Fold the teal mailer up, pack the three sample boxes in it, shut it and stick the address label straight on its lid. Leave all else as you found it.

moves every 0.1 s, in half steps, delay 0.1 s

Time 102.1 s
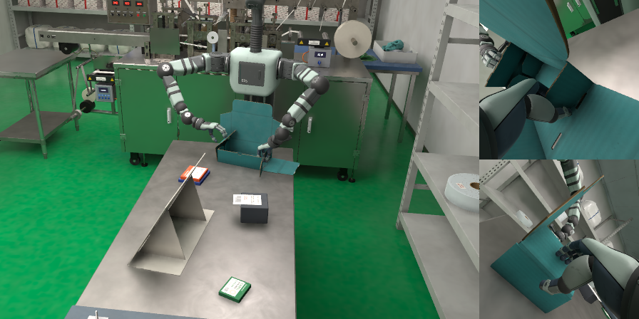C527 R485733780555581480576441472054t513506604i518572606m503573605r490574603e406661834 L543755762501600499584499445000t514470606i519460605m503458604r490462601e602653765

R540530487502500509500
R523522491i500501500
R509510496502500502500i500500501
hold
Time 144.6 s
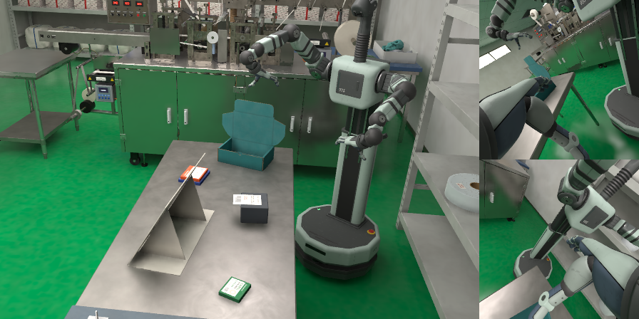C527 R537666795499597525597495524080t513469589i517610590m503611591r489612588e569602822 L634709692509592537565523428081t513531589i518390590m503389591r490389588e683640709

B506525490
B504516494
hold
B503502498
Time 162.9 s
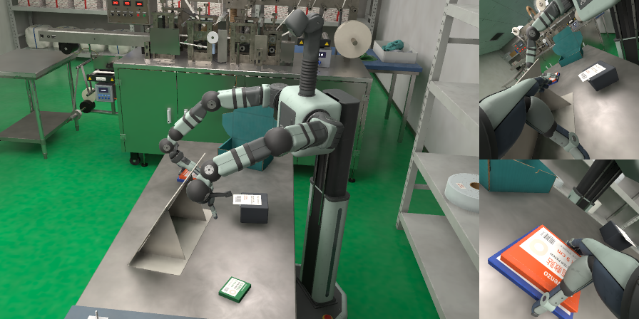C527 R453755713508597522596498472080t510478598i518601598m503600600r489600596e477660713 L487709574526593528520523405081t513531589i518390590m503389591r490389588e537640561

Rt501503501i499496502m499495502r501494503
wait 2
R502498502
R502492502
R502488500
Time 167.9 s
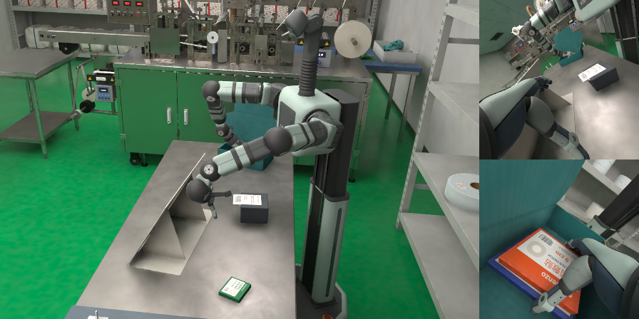C527 R516752765515595528593496463080t512479598i518599600m502597602r489597598e477651722 L487709574526593528520523405081t513531589i518390590m503389591r490389588e537640561

hold
hold
R500498500
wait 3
R502502498
R502506498
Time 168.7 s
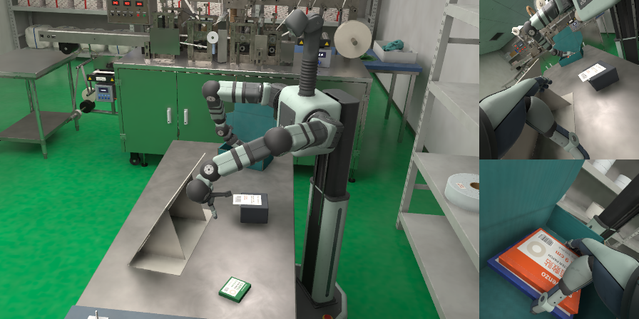C527 R516752765515595528593496463080t512479598i518599600m502597602r489597598e477650722 L487709574526593528520523405081t513531589i518390590m503389591r490389588e537640561

R502508500
R502508500
R502508500
R502510500
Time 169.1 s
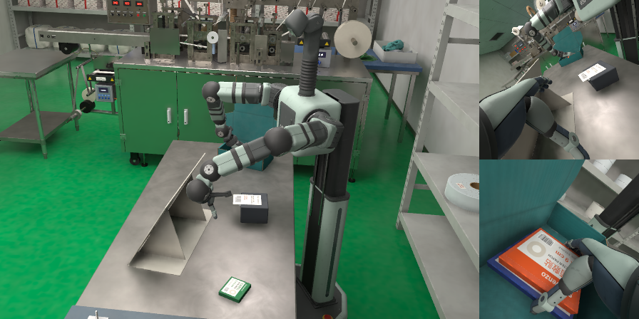C527 R516753765515595528593496463080t512479598i518599600m502597602r489597598e477652722 L487709574526593528520523405081t513531589i518390590m503389591r490389588e537640561

R502498500
hold
hold
Ri500497502
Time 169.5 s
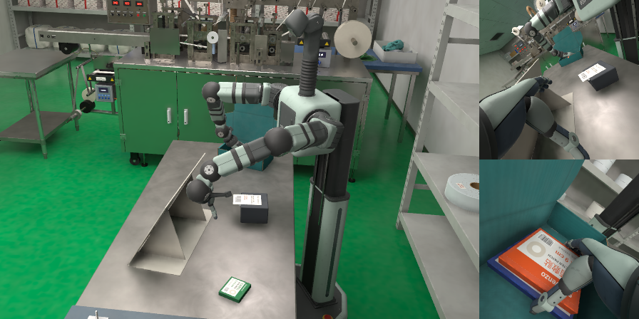C527 R516754765515595528593496463080t512479598i518599600m502597602r489597598e477652722 L487709574526593528520523405081t513531589i518390590m503389591r490389588e537640561

hold
hold
Rr500497501 Lt500499502i500502502m500502502r500502501
Rt500501500i500499501m500499500r500499500 Lt500496505i500506505m500505505r500505504
Rt500499500i499500500m500501500r500501500 Lt500492507i500509507m500508507r500508507
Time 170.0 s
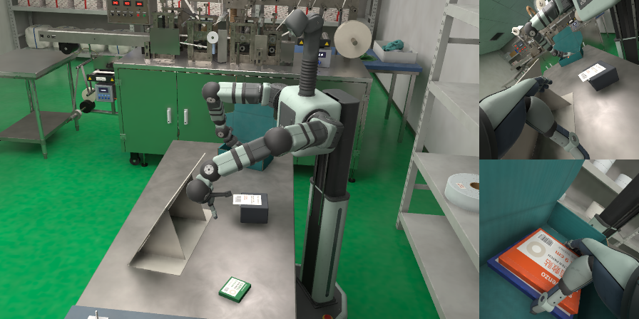C527 R516754765515595528593496463080t512479598i518600599m502597602r489597598e477652722 L487709574526593528520523405081t513530590i518391591m503390592r490390588e537640561

Ri500501500r500501500 Lt500490508i500507505m500510508r500510508
Rt499499499m500501499r500501499 Lt500491506i500507504m500506504r500505504
Rt500499499i500501499m500501499r500501499 Li500505503m500506503r500506503
Rt501498498i500502498m500503498r500503498 Lt500500499i500505503m500503501r500504502
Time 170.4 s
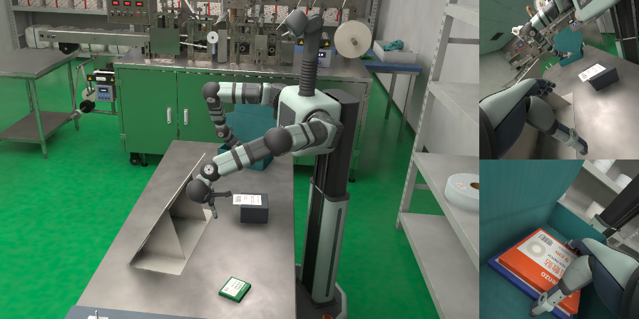C527 R516753765515595529593496463080t512477597i518601598m502599602r489599597e477652722 L487709574526593528520523405081t512520599i518401598m503400599r490399596e537640561

Rt497495495i500506495m500507495r500506496 Lt500507495i500499500r500501501
Rt498492490i499510489m501508492r501508494 Lt500503498i500501501m500501501r500501501
Rt499493490i499512486m501509491r501509492 Lt500497502
Ri500506492 Lt500496503
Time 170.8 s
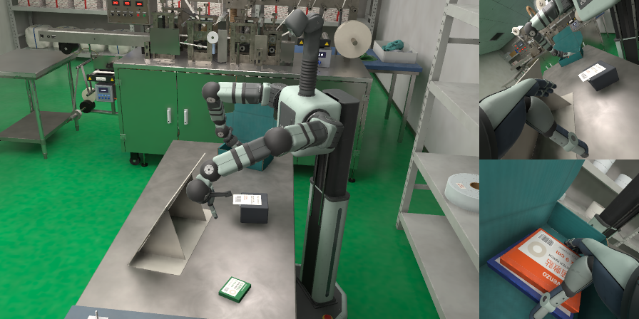C527 R516754765515595528593496463080t512470590i518608593m503606595r489606592e477652722 L487709574526593528520523405081t513523596i518403600m503402601r490402598e537640561

Rt502498496i500501499 Lt500496502
Rt503498497i500498503 Lt500493503i500505502m500503501
Rt504498497 Lt500501500i500500499m500501500
Lt500501500i500499499
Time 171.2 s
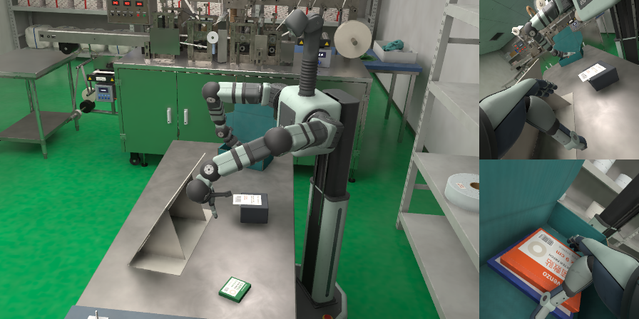C527 R516754765515595528593496463080t512469588i518611589m503611591r490611588e477652722 L487709574526593528520523405081t512516600i518406601m503404602r490403598e537640561

R502498500t504498497 Li500497499m500499500
R502494500 Lm500499500
R500460498t500499499
R499420494t499499500
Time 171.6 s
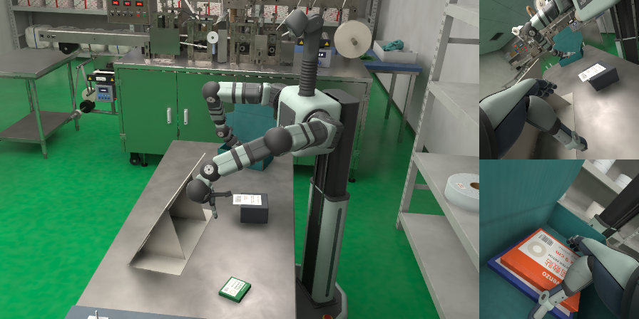C527 R516752765515595528593496463080t514469588i518610589m503611591r490611588e477652722 L487709574526593528520523405081t512518600i518403600m503403601r490403598e537640561

R494396490 L505500495500498500500
R487396487 L509506488498494500500
R456418478 L518522459496480499500
R423444470 L526538430492464500500
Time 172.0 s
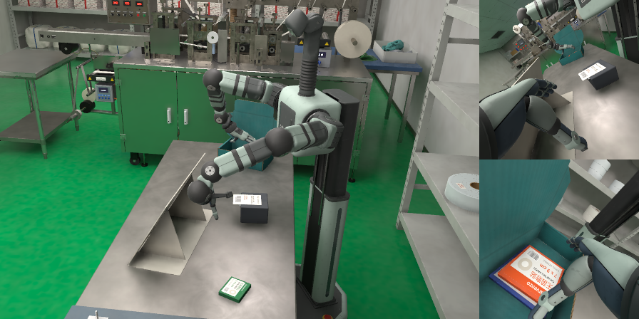C527 R513732762515595529593496463080t513469589i518610589m503611591r490611588e478636716 L488710572525593527523522405081t513518600i518403600m503403601r490403598e538640561

R399460465 L531548409490456500500
R390466460 L534550403490452498500
R390474459 L534550405490452498500
R390482459 L534548407488452499500
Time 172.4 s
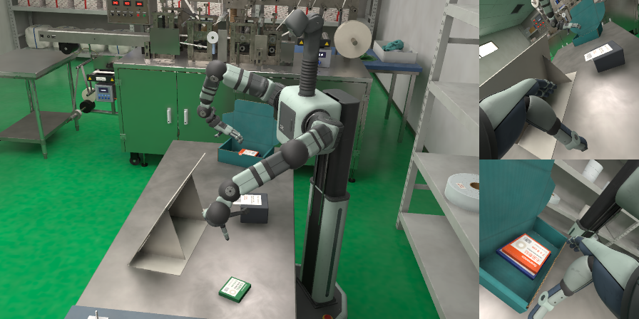C527 R492723754515594529593496463080t513469589i518610589m503611591r490611588e482625712 L494720553518594528553515417081t513518600i518403600m503403601r490403598e549645552

R389492458 L532548407488452499500
R391500457 L533550409488452499500
R391510455 L533552409488452497500
R397518456 L531548411490454498500
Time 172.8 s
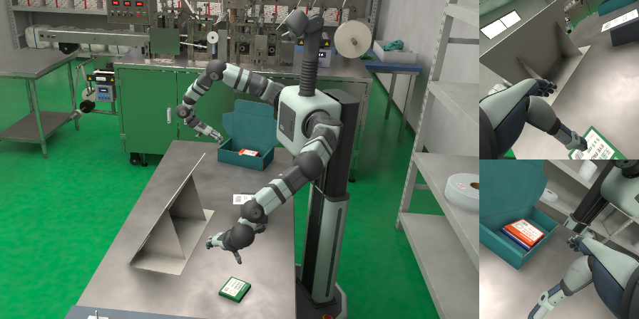C527 R468722744516594529593496463080t513469589i518610589m503611591r490611588e481626718 L502731533510596525579508439081t513518600i518403600m503403601r490403598e560652547

R434514473 L522530441494470499500
R474506490
L502498502498500502500
R503500503
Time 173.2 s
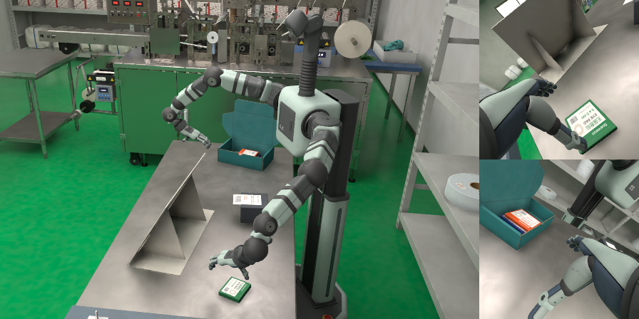C527 R456724739516594529593496463080t513469589i518610589m503611591r490611588e479635724 L505737522507597523589505454081t513518600i518403600m503403601r490403598e564658545

hold
hold
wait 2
R502502502 L499496504
hold
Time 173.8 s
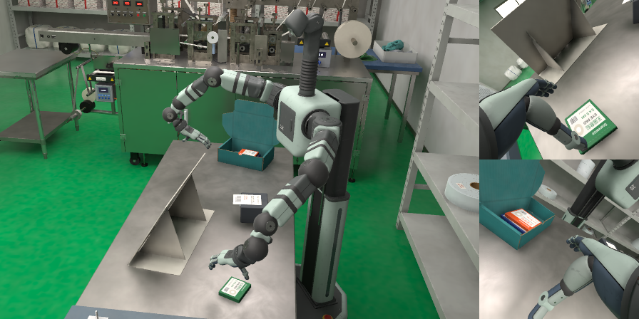C527 R456724739515595529593496463080t513469589i518610589m503611591r490611588e479635724 L505737522506597522589505454081t513518600i518403600m503403601r490403598e564658545

hold
hold
L509524496
L514550491
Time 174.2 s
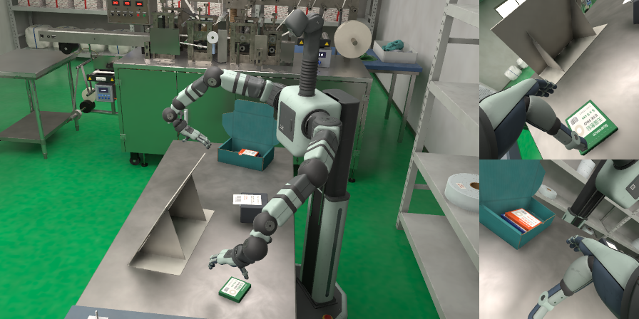C527 R456725739515595529593496463080t513469589i518610589m503611591r490611588e479635724 L505737522506597522589505454081t513518600i518403600m503403601r490403598e564658545

L514564493e469564520
L507562495500498500500
L504554499
L503540503
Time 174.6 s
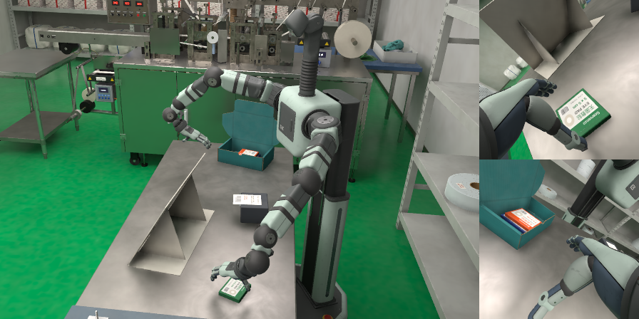C527 R456725739515595529593496463080t513469589i518610589m503611591r490611588e479636724 L507749520507597522589504454081t513518600i518403600m503403601r490403598e559669549

L503520505
hold
hold
hold
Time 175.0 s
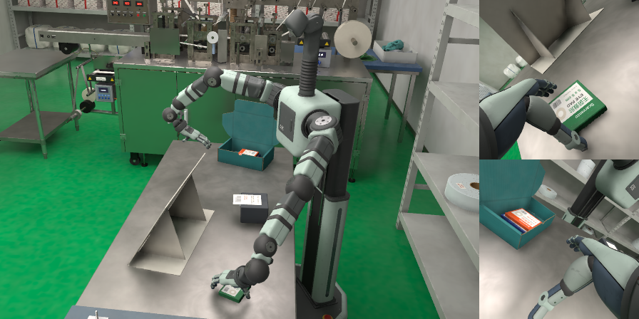C527 R456725739515595529593496463080t513469589i518610589m503611591r490611588e479635724 L507754520507597522589504454081t513518600i518403600m503403601r490403598e556676552

hold
hold
L503496503
hold
hold
L503496505
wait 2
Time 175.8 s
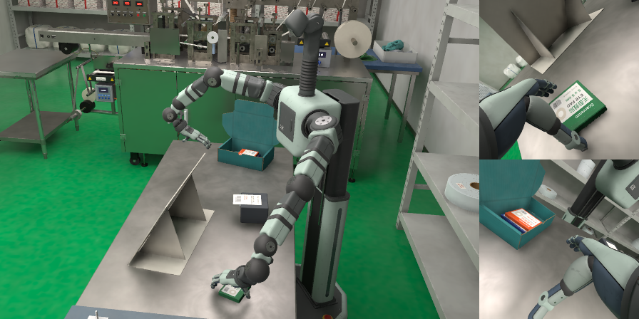C527 R456725739515595529593496463080t513469589i518610589m503611591r490611588e479635724 L507754520507597522589504454081t513518600i518403600m503403601r490403598e557675552

hold
L503498503e502504500
Le504504499
L505502505
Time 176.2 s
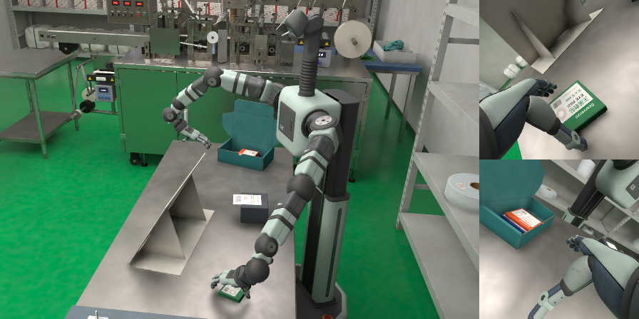C527 R456725739515595529593496463080t513469589i518610589m503611591r490611588e479635724 L507754520507597522589504454081t513518600i518403600m503403601r490403598e557675551

L503506505
L502510502
L502510502
L501510504
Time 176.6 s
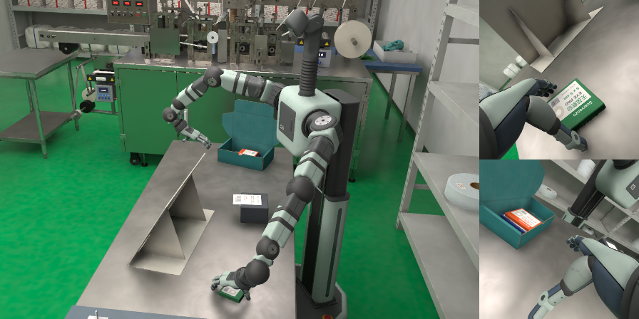C527 R456725739515595529593496463080t513469589i518610589m503611591r490611588e479635724 L507756520506597522589504454081t513518599i518403600m503403601r490403598e557677553

L503496505
Lt499498500
L505496503
hold
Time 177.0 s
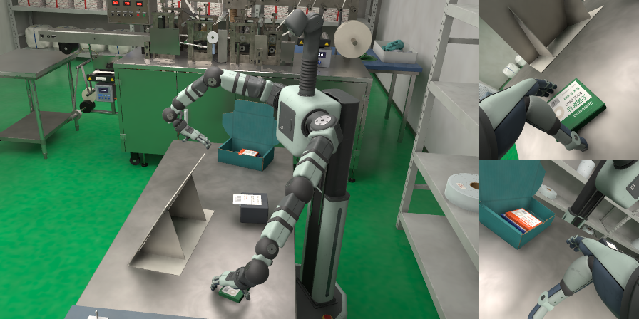C527 R456725739515595529593496463080t513469589i518610589m503611591r490611588e479635724 L507756520507597521589504454081t513518599i518403600m503403601r490403598e556678553

hold
hold
L503490505t500499501i500503502m500502501r500502501
L505484503502500502500t500496503i500506504m500505503r500505503
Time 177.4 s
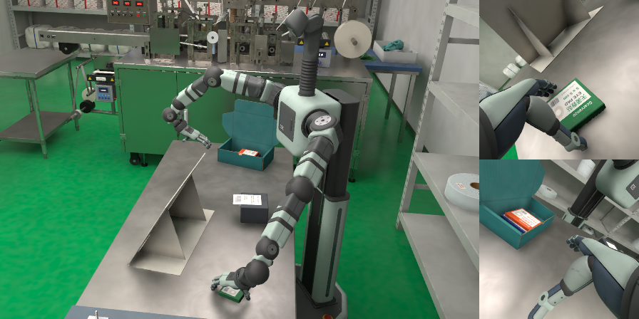C527 R456725739515595529593496463080t513469589i518610589m503611591r490611588e479635724 L507756520507597522589504454081t513518599i518403600m503403601r490403598e556678553

L505486503i500507504m500505503r500505503
Lt500496502i500507503m500505503r500505503
Lt500494502i500506502m500506501r500506502
Lt500494502i500505501m500506500r500506501
